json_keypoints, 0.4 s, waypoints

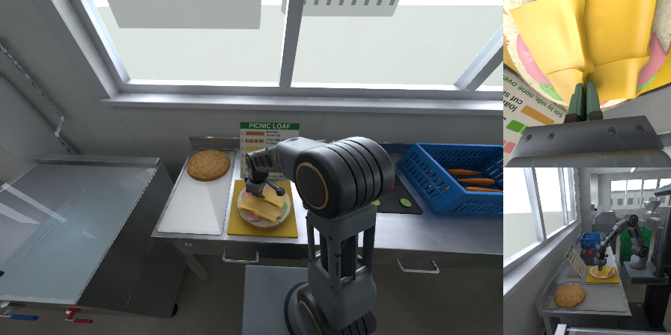R 434 164 73, 3 0 -100, -91 41 -3, 5. Base. Camera 20 170 648, 70 3 -72, 4 -100 0
{"arm": {"points": [430.0, 164.3, 192.6, 444.8, 158.8, 73.0, 422.3, 169.0, 72.3]}, "base": [0.0, 0.0, 0.000]}

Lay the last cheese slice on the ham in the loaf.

{"arm": {"points": [430.7, 163.9, 192.8, 458.5, 152.4, 73.6, 409.6, 174.6, 72.1]}, "base": [0.0, 0.1, 0.000]}
